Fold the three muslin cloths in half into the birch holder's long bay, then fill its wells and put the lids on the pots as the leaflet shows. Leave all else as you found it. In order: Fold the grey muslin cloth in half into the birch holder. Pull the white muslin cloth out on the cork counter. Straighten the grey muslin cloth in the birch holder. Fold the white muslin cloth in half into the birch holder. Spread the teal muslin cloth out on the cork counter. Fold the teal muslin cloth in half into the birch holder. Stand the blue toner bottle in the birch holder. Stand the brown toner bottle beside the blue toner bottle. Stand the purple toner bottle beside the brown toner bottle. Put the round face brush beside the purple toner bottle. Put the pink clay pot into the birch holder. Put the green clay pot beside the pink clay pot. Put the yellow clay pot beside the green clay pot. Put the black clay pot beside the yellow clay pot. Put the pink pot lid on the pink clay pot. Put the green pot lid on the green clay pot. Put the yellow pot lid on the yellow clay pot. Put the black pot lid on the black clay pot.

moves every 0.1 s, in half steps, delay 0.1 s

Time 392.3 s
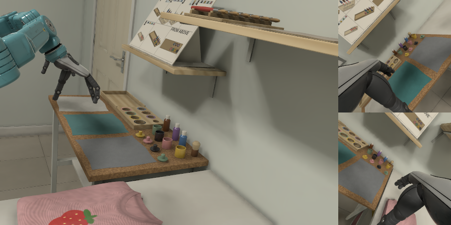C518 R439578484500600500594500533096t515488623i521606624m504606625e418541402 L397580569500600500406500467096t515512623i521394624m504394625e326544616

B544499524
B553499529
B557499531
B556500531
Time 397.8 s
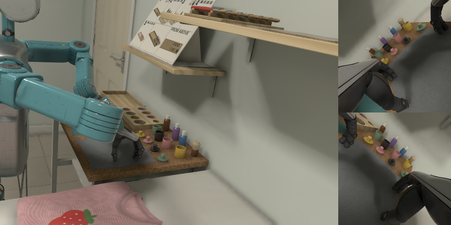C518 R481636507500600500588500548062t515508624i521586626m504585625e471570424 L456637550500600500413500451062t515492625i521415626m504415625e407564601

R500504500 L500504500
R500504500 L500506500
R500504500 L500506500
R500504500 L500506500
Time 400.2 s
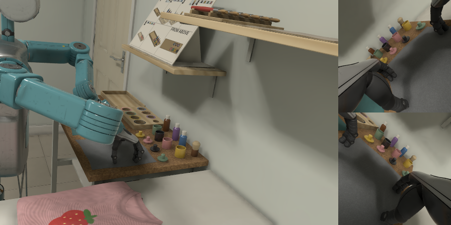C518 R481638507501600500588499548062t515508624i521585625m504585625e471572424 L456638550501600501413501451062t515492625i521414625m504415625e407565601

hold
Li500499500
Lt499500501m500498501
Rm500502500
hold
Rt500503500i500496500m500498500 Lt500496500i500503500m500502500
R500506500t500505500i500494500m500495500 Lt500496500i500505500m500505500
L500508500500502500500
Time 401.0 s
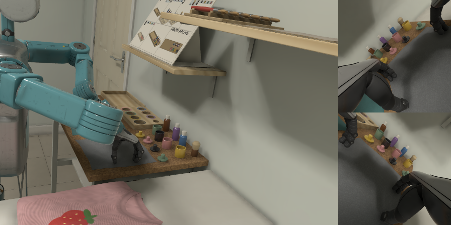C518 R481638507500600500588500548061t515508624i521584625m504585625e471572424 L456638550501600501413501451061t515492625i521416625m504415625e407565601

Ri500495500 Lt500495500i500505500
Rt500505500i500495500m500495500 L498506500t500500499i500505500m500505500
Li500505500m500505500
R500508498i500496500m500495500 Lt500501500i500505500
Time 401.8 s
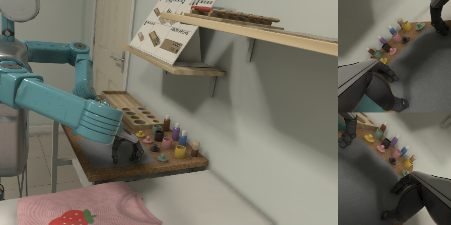C518 R481638507501600500587499548052t515510624i521573625m504582625e471572424 L457638550501600501412502452053t515491624i521428625m504419625e407565601

Ri500496500 Li500505500
Ri500494500 Li500506500
Ri500494500 Li500504500
Ri500494500 Lt500483499i500511497m500506499
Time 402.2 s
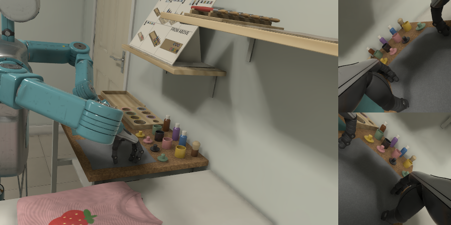C518 R481638507501600500587499548051t515510624i521569626m504582626e471572424 L457638550502600501412502452052t515492624i521430626m504418625e407565601

Rt500502500i500497499m500499499 Lt502467494i499521493m500511498
Rt501518498i500488496m500494498 Lt503455488i499528489m500515497
Rt503533493i499478492m500488497 L502506504t504458486i499521491m500514496
Rt504543487i499473489m500485497 Lt502476490i500515495m500514497
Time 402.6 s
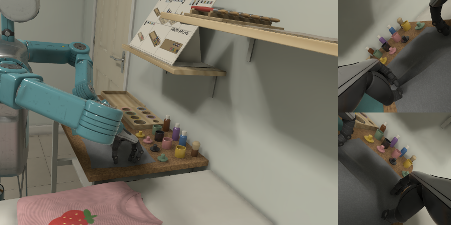C518 R481638507500600500587500548031t515521623i521558622m504576624e471572424 L456639550501600501412501452003t516459619i519449620m504433622e407566601

Rt504536487i499480492m501487497 L500506500i501517494m500510498
Rt502520492i499486496m501488498 Lt503484493i502518493m500507499
R500504500t503518493i498484495m500491499 Lt503483493i501521491m501506500
Rt503519491i497482492m500492499 L498506498t505482492i500523490m501506500
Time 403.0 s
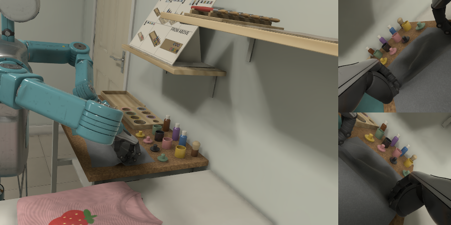C518 R481639507500600500588500548000t515542619i522549621m505562621e471572424 L457639550501600501412501452000t514454617i520450623m504443621e407565601

R500500500t500491505i499507504m499505504 L500498500500500500500t505480490i498524488m500506499
Rt501494505i499504503m500503504 Lt506478489i497525487m500507498
Rt501497504i500503503m500501504 Li497525487m500507498
Rt501502502i500500502 Lt507479489i497523487m500506498
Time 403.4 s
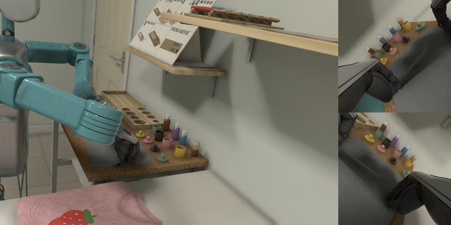C518 R481638507500600500587500548002t514538623i521550625m504561625e471572424 L457638551501600501412501452000t512452618i521457622m504447621e407565602

R500506498t501503501i500497500m500496501 Lt507478489m500508498
Rt501504500i500496499m500495500 Li497519488
Rt501506500m500494500 L502502500
Rt501507499m500500499 Lt508478488m501509496
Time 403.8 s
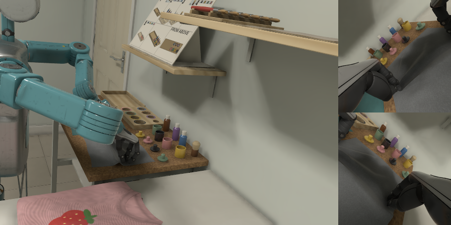C518 R481638507501600500587499549000t514538625i521549625m504558626e471572424 L457638550501600501412501452000t511451618i520460622m503447623e407565601

Rt501508499 Lt508477487m502510496
Rt501507499
Rt503518493i499489495m500493498
Rt505531484i497479490m500487496 Lm500510495
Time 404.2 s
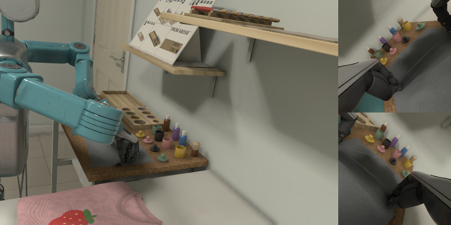C518 R480638507500600500587500549000t514541626i521550625m504559625e471572424 L457638551501600501412501452000t512451619i520460622m505447624e407565601

Rt507540475i496474485m501485493
Rt507537477
Ri496475486m501489495
Ri496477486
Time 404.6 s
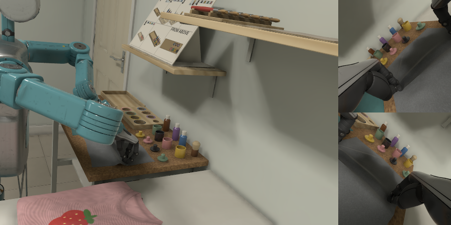C518 R481639507500600500587500548000t513548622i521545624m506553624e471572424 L457638550501600501412501452000t512451619i520460622m504447624e407565601

hold
Rm499488494
hold
hold
Rt508533479
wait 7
R500500498 L500500500
R500496498 L500496500
R502490498 L500490500
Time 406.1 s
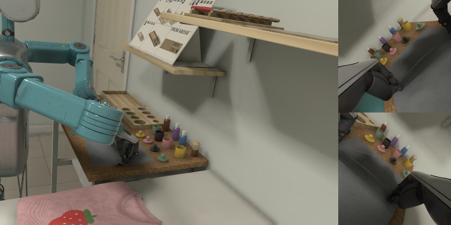C518 R481639507500600500587500548000t513548622i521545624m506553624e471572424 L457638550501600501412501452000t512451619i520460622m504447624e407565601

R500484500 L500484500t508477487
R500480500 L500480500
R500476500 L500476500
R500474500t506526486i498485492m499491496 L500476500500500502500m500511494
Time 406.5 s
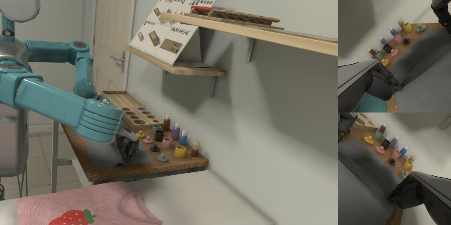C518 R481636506500600500588500548000t513548622i521545624m506553624e470571423 L457635550501600501412501452000t512451619i520460622m504447624e407564602

R500474500t504521489i499489494m498493497 L500476500t508477486
R500478500t503514493i500493497m498496499 L502478502i498515490
R500482500t504513494i502493497m500497499 L500482502m502510495
R500488500t503505497i503498500m500499500 L500486500498500500500m503510495
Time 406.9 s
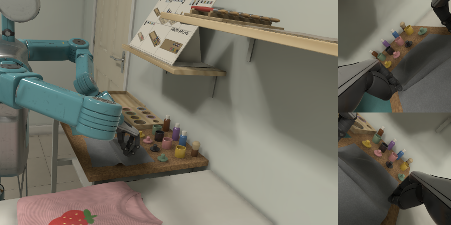C518 R481630506500600500588500548000t510548622i520546624m503554625e470568423 L457630550500600501412500452000t511451619i520460621m502448623e406561602

R502490500t500495501i500505502m500502501 L500492498t507479488i499513492m503509496
Rt500495501 L500496500t505485493i500508496m502507497
R500498500t500497500i500503501 Lt504492496i501503499m500505498
L500500500t503499499i502499500m500502499
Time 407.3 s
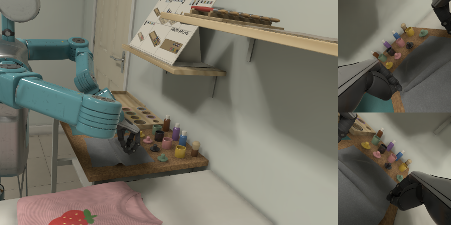C518 R481628506500600500587500548000t512547622i523548625m503555626e470568422 L457628550500600500412500452000t511451619i520460621m504446624e406560603

Lt502506502i503496502m500500501
Rm500499500 Lt500510503i501493503m500498501
Rt500494502i501505502m500503501 L500502500t500511503i501491503m499496501
R498502502t500477504i503519504m499517502 Lt500520504i502484505m499487502
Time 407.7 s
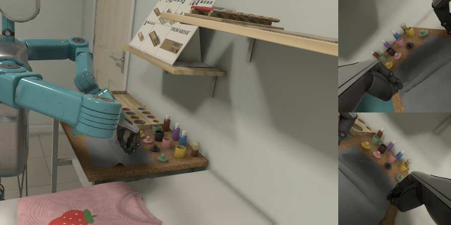C518 R481628506500600500588500548000t512547621i523548625m503556626e470567422 L457628550500600500412500452000t512453619i523455624m504445625e406560603

R498504502t499460503i502537503m501530501 L502504500t500526502i501473503m500483500
R498506504t501459500i500539500m501532499 L504506500t500525501i501473502m501481500
R498508506t502472499i499528499 L504508498t501516500i501479499m501484499
R496508506i498518497m501511498 L504508498i498488498m500490500
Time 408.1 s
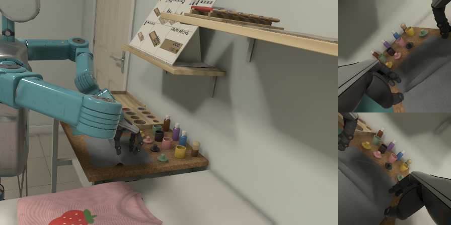C518 R480629507500600500588500548053t511512625i525577630m503583628e470568423 L457629550500600500412500452034t512479623i525431628m503429626e406560603

R496508504t502496500i498512497 L506508500500498500500t502503501e505498492
R496508504i498510497 L506508500i497498499m500499500
R498508504i499507497 L504506500
R498508504i499505498 L502508500
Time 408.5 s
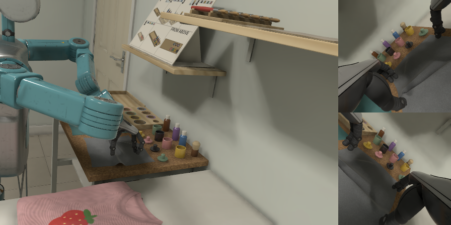C518 R480630508500600500587500548078t514499624i522592628m504594626e471569425 L458630550500600500413500451053t514487624i523420626m504419626e407560602

R498508502t501501500i499504497 L502508500t501499500i499500499m500501499
R498508502 L502510500
R500508502i500503498 L502510500
R500510502i500499499e502498504 L502510500
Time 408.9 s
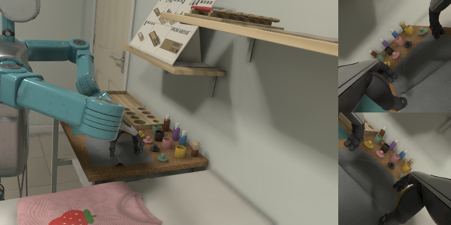C518 R479632509500600500588500548079t515500624i521595626m504594626e471570425 L458632550500600500413500451052t515487624i521420625m504420625e407562601

R498510500i500497500 L500508500
R498508500 L500508500
R500508500 L500510500
R500510500 L500510500
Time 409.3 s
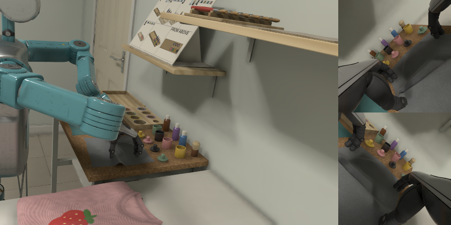C518 R479634509500600500588500548078t515501624i521593625m504594626e472570426 L459634550500600500413500451052t515487624i521420625m504420625e407563601

R500510500 L500508500
R500510500 L500508500
R500508500 L500508500
R500506500 L500506500
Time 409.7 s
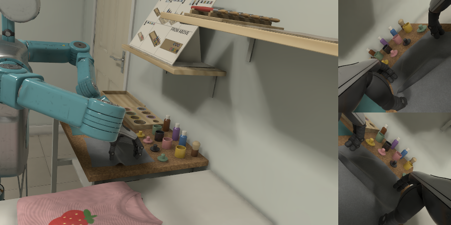C518 R479636509500600500588500548078t515501624i521593625m504594626e472571426 L459636550500600500413500451052t515487624i521420625m504420625e407564601

L500504500
hold
hold
hold
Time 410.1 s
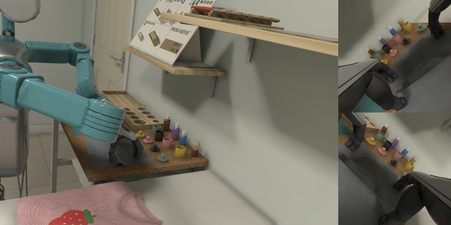C518 R479637509500600500588500548078t515501624i521593625m504594626e472571426 L459637550500600500413500451052t515487624i521420625m504420625e407565601

R500502500 L500502500
R500506500 L500506500
R500508500 L500508500
R500508500 L500508500
R500508500 L500508500
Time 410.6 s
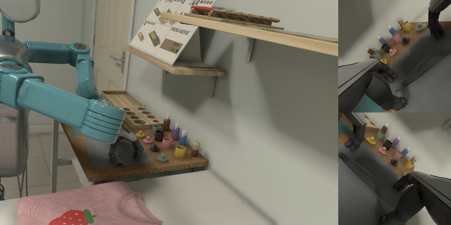C518 R479638509500600500588500548078t515501624i521593625m504594626e472572427 L459638550500600500413500451052t515487624i521420625m504420625e407566601

R500508500 L500508500
R500508500500500502500
L500508500500500502500t500500501m501499501
hold
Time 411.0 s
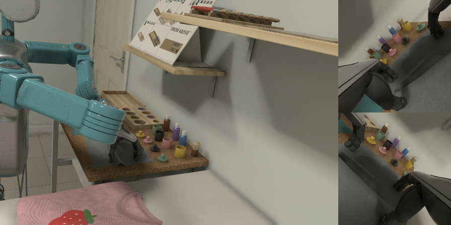C518 R479638509501600500588499548078t515501624i521593625m504593625e472572427 L459638550501600500413500451051t515487624i521420625m504420625e407566601

Li500499501
Rm501500500 L500508500t501500500
L500506500t501501500
hold
Lm500499501
Li500499500
Rm501500501
R498508500 Li500499499
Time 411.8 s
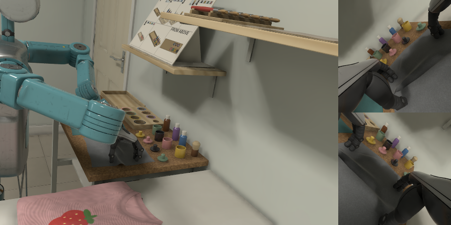C518 R480638509501600500588499548078t515500624i521593625m504593625e472573427 L459638550500600500413501451051t515486624i521420626m504420625e408566601

Rt500500501
Lm500498501
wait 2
Rm500501501
Rt500502500i500497500m500498500 Li500501501
R498508500t500510500i500492500m500495500 Lt500498500i500503500m500502500
Rt501525499i500483500m500491499 Lt500492500i500508500m500508500
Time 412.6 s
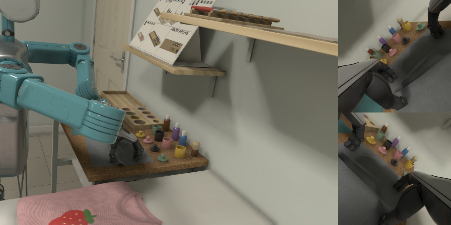C518 R479638509500600500588500548077t515501625i521593625m504593625e472572427 L459638550500600500413501451052t515487624i521419625m504420625e408566601

Rt502541495i499475498m500484499 Lt500488500i500512500m500512500
R500506498t503543491i499475496m501482498 Lt500488500i500511500m500506500
Rt504540488i500476494m500482497 Lt500489499i500511500m500499499
Rt503528487i500479493m500480496 L498510500t501493498i500504499m500505498
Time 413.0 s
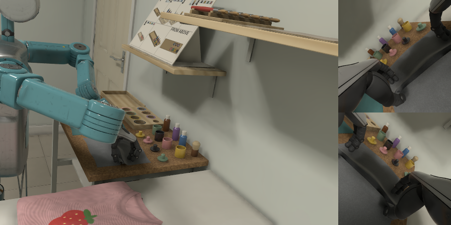C518 R479638509499600500588501548028t516530623i520568624m504579624e472572427 L459638550501600501413501451035t515478625i521430625m504425626e408566601

Rt502515493i500484495m500482497 L498508500t502478493i500512496m500511497
R500502502i499484495m501487498 L500506502t504465486i499520492m501517496
R500504500t502514494i499482494m500491500 Lt504466485i499521491m501514496
R500506498t502517493i499480493m500491499 L500504500t503479490i499515494m500511498
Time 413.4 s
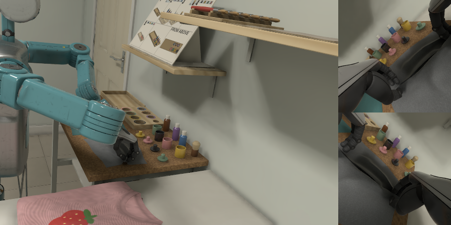C518 R479639509500600500588500548000t517546617i521559622m504560621e472573427 L459639550500600500413500451004t516458619i521444622m504434623e408566601

Rt502518492i500479492m500491498 L500504500t503479490i500516494m500506499
Rt502516493i500481492 Lt503478489i500518493m500506499
Rt502510496i502484494m501494498 L500506500t503478490m500506499
Rt502504500i503488497m501496500 L502508498t501483492i496515494
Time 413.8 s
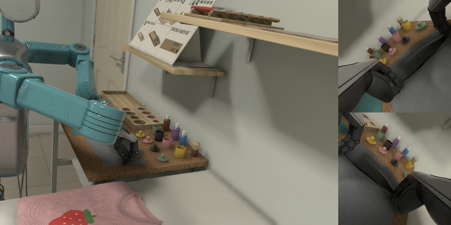C518 R480639509500600501587499548000t516547619i520559624m504557623e472573427 L458639550500600500413500451000t518456620i525444623m504443621e407567601

Rt500498502i499492498m500498501 Lt501492498i494509498m500501501
R498508498t499496503i499494499m500499501 Lt501499500i496505499m500500501
Rt499495502i499495499 Lt503502502i499504500m500499501
Rt499495502i499496499 Lt503504502i500503500m500500501
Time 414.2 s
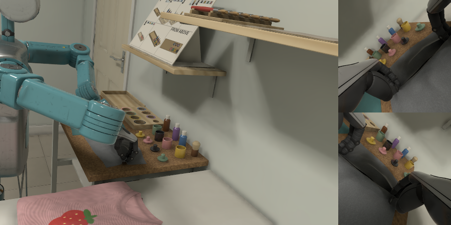C518 R480638509500600501588499548000t516544621i521557625m504556624e472573427 L459639550501600500412500452000t513454620i521446624m504443623e408567600

Rt499495502 Lt502505503i499501500m500499501
R498508496t500495502i500498500 Lt502505502i499500500m500499501
Rm500501501 L496508504t502504502
Lt502504502i500499501
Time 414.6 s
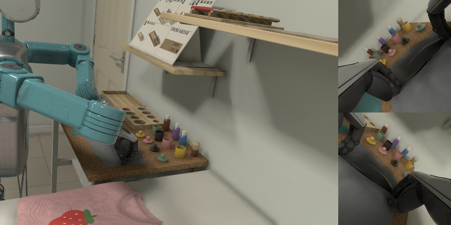C518 R480638509500600501587499548001t516540623i521557625m505555624e472573427 L459639550501600500412500452000t513458622i521446624m504443624e408567601

Li500498501
R498508498t499498501 Lt501504501m500498501
Lt501504501m500499501
hold
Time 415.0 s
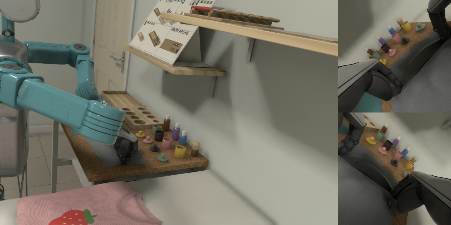C518 R480638509500600501588499548004t516538624i521557626m505556625e472573426 L459639550501600500412500452000t514459623i521446624m504443624e408566601

hold
Rm500499500
R498506498
hold
R498508498 Lt500504501
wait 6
L498508502
hold
hold
Rt500502499i500496499m500499500 L496504502t500507502i500494502m500495502
Rt500507497i499492497m500497499 L496500502t500522504i501479504m500480504
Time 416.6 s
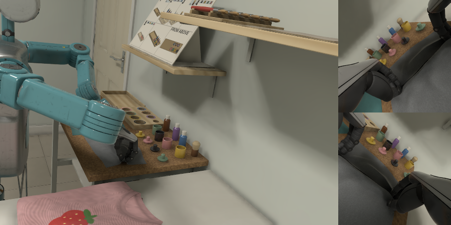C518 R480638509500600501588499548003t516538624i521557626m505555625e472573427 L459639550500600500413500452001t515461623i521446624m504443624e408566601

Rt501513495i499489496m500495498 L498494504t500537502i500462502m500470502
L500488504t500538500i500465501m500467501
L500484502t500530497i499467496m500475498
L498482500t500514498i500486497m500485498
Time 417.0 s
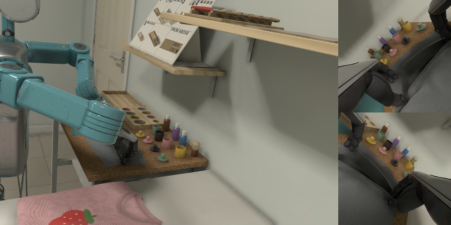C518 R480638509500600501588500548000t515540623i521555625m504553624e472573427 L458637550500600500413500451063t515493626i521414628m504415627e407566601

L498482500t500504499i500495498m500493498
L500482500i500502500m500498499
L502486500
L500490500
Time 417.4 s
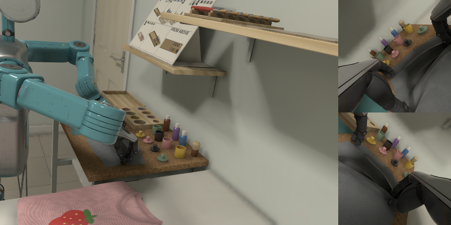C518 R480638509500600501588500548000t515540623i521555625m504553624e472573427 L458633550500600500413500452089t515506624i521401625m504401625e407563602

hold
hold
hold
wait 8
R500500498
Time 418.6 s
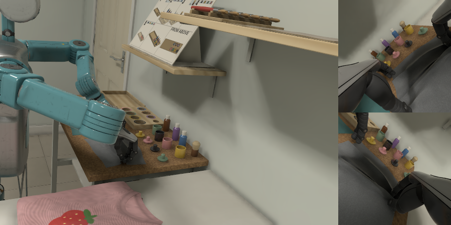C518 R480638509500600501588500548000t515540623i521555625m504553624e472573427 L458632550500600500413500451088t515505624i521402625m504401625e407563602

R498500498
R500496498
R500490498
R500482500
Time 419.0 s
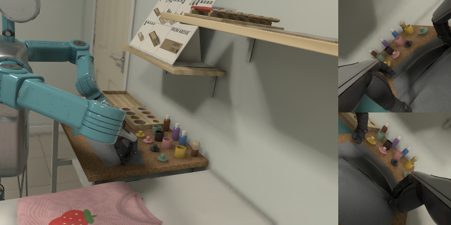C518 R479638509500600500588500548000t515541623i521554625m504552624e472572426 L458632550500600500413500451088t515505624i521402625m504401625e407563602

R500478500
R500478500
R502478500498500500500
R500480500
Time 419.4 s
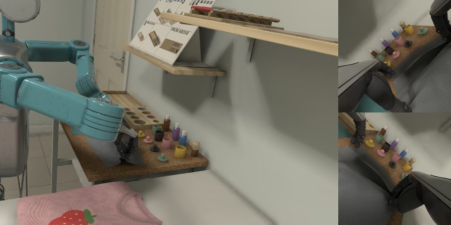C518 R479633509500600500588500548000t515541623i521554625m504552624e471571426 L458632550500600500413500451088t515505624i521402625m504401625e407563602

R500484500
R500488500
R502492500
R500496500
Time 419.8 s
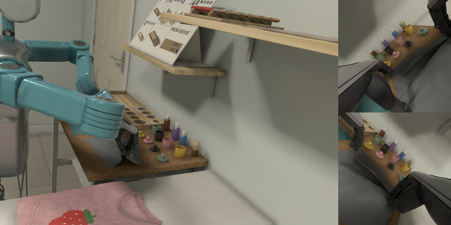C518 R479630509500600499587501548000t515541623i521554625m504552624e472569426 L458632550500600500413500451088t515505624i521402625m504401625e407563602

R500498500
hold
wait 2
L502502500
L504508500
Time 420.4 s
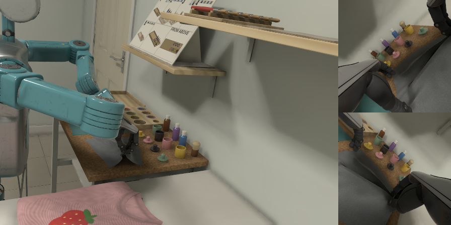C518 R479630509500600499588501548000t515541623i521554625m504552624e472569426 L458632550500600500413500451088t515505624i521402625m504401625e407563602

L504512498
L504516498
L506518498500502500500
L506518498
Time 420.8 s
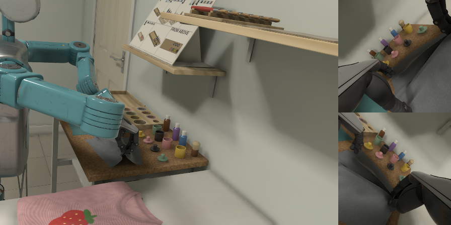C518 R479630509500600499588501548000t515541623i521554625m504552624e472569426 L459635550500600500413500451088t515505624i521402625m504401625e407564601

L504514498
L502510500
hold
hold
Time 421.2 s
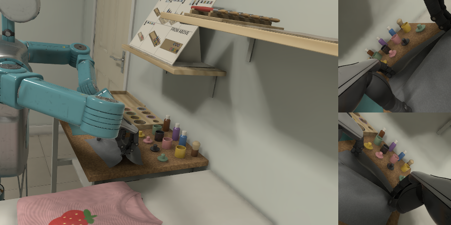C518 R479630509500600499587501548000t515541623i521554625m504552624e472569426 L460637550500600500412500452088t515505624i521402625m504401625e408566601

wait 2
L500502500
L500506500
L500508500
L500508500
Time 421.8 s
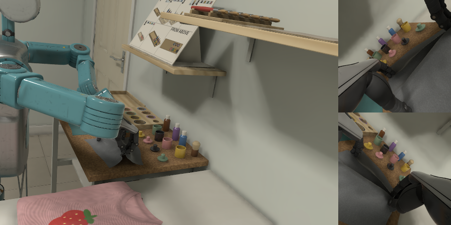C518 R479630509500600499587501548000t515541623i521554625m504552624e472569426 L460638550500600500412500452088t515505624i521402625m504401625e408567601

L500508500
L500508498m500500501
L500508498
L500508500
